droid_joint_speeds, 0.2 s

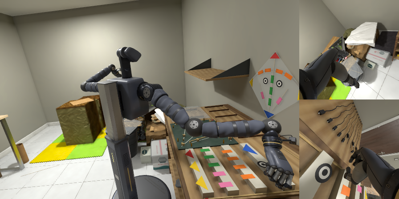R joints -11 60 51 50 -2 -101 61, 79 -835 903, -31 22 -92, -69 -72 6, 7, tips 18 31 106, 18 63 108, 6 44 74, -10 40 66, -22 39 60. L joints 88 117 -57 124 94 -81 25, 320 499 1175, 0 -1 -100, -97 -26 0, 96, tips 15 12 123, 21 -106 124, 4 -106 125, -13 -107 122, -28 -104 102. Torso joints 716. Base. Camera -547 -888 1427, 64 72 -27, 72 -68 -11

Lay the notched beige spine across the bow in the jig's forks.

[0.03, 0.01, -0.04, -0.04, -0.01, 0.01, 0.02, 0.93, 0.000, 0.000, 0.000, 0.000, 0.000, 0.000, 0.000, 0.000, 0.000, 0.000, 0.000, 0.000, 0.000, 0.000, 0.000, -0.01, -0.03, 0.01, 0.00, -0.02, -0.01, 0.03, 0.00, 0.000, 0.000, 0.000, 0.000, 0.000, 0.000, 0.000, 0.000, 0.000, 0.000, 0.000, 0.000, 0.000, 0.000, 0.000, 0.000, 0.000, 0.000, 0.00]
